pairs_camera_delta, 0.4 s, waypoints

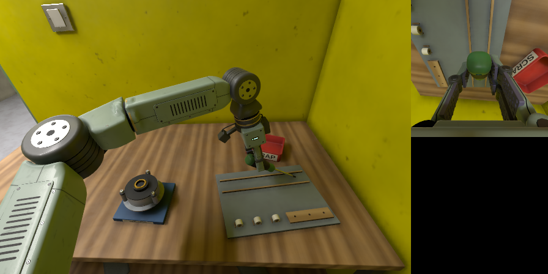R 153 70 580, 31 76 58, -10 -58 81, 32. Base. Camera 511, -6 -81 -58

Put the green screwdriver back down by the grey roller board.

position x=-12 y=+27 z=+18 rotation rx=-0.6 ry=-4.1 rz=+5.7 grip=-2
